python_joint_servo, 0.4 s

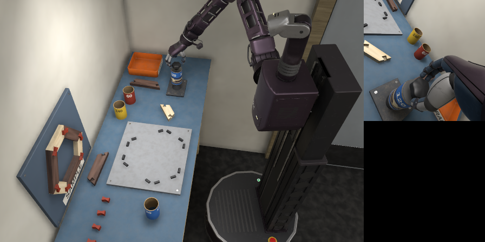R joints -15 130 -31 112 28 10 84, 404 -402 159, 0 1 -100, 97 24 0, 43, tips 13 12 104, 20 67 105, 5 67 105, -8 35 53, -18 34 47. Torso joints 691. Base. Camera 432 793 1165, -3 -64 -77, -100 5 0
arm.servo_j([-0.268, 2.269, -0.543, 1.959, 0.489, 0.168, 1.474])
arm.gripper.move(0.043)
arm.move_thumb(0.013, 0.012, 0.104)
arm.move_index(0.020, 0.067, 0.105)
arm.move_middle(0.005, 0.067, 0.105)
arm.move_ring(-0.008, 0.035, 0.053)
arm.move_little(-0.018, 0.034, 0.047)
torso.move(0.691)
base.move(0.000, 0.000, 0.000)

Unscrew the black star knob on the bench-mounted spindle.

arm.servo_j([-0.283, 2.210, -0.297, 2.197, 0.846, -0.728, 1.924])
arm.gripper.move(0.042)
arm.move_ring(-0.008, 0.035, 0.055)
arm.move_little(-0.018, 0.034, 0.049)
torso.move(0.689)
